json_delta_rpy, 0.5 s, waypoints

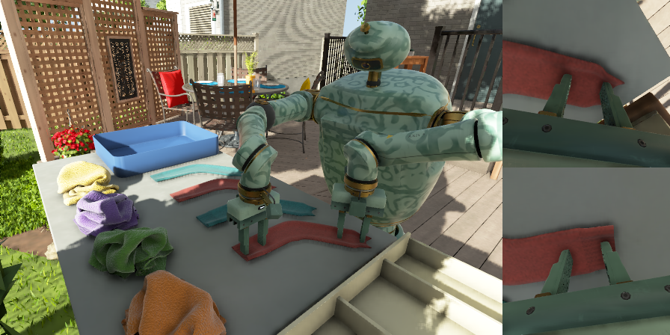R 633 39 814, 0 0 -100, 100 0 0, 40. L 426 157 814, 0 0 -100, -55 83 0, 40. Base. Camera 977 454 1232, -58 -71 -39, -78 63 1

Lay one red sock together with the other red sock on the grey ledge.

{"right": {"position": {"x": -4.6, "y": 0.2, "z": -2.7}, "rotation": {"roll": -0.3, "pitch": 0.2, "yaw": 0.2}, "grip": 0.22}, "left": {"position": {"x": 3.4, "y": -4.3, "z": -2.6}, "rotation": {"roll": 0.1, "pitch": 0.0, "yaw": -0.5}, "grip": 0.23}, "base": {"forward": 0.2, "left": 0.4, "turn_left": 0.0}}
